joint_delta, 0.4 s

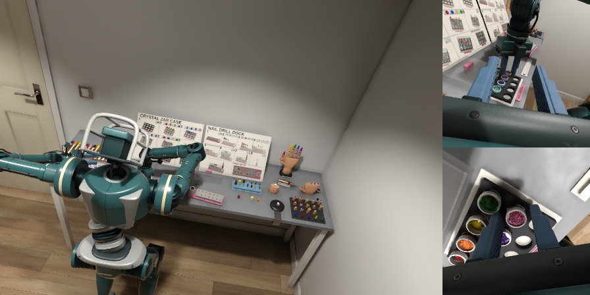R joints 94 16 -112 104 -91 69 -48, 388 -18 30, 0 0 -100, -70 -71 0, 35. L joints 34 97 -69 119 14 56 50, 329 242 187, 26 -97 1, -97 -26 1, 44. Torso joints 335. Base. Camera -843 -384 1369, 78 -2 -63, 10 -98 16

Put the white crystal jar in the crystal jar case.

R517515514501521516480500 L500500500500500500500500 B500500500
